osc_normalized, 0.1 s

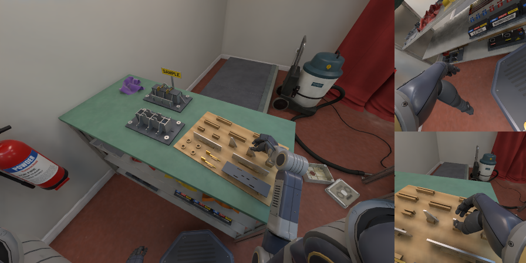R 483 -299 949, 40 36 -84, 75 -66 8, 15, tips 15 32 124, 23 62 125, 7 62 125, -10 40 66, -22 39 59. L 91 271 523, 0 0 -100, -100 0 0, 96, tips 15 12 123, 21 -106 124, 4 -106 125, -13 -107 122, -28 -104 102. Base. Head -4 49. Camera 109 -5 1509, 65 -4 -76, -6 -100 0

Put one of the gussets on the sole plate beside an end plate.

[-0.002, -0.003, -0.033, 0.000, 0.000, 0.000, 0.70, 0.000, 0.000, 0.000, 0.000, 0.000, 0.000, 0.000, 0.000, 0.000, 0.000, 0.000, 0.000, 0.000, 0.000, 0.000, 0.000, 0.000, 0.000, 0.000, 0.000, 0.000, -1.00, 0.000, 0.000, 0.000, 0.000, 0.000, 0.000, 0.000, 0.000, 0.000, 0.000, 0.000, 0.000, 0.000, 0.000, 0.000, 0.000, 0.000, 0.000, 0.000, 0.000]
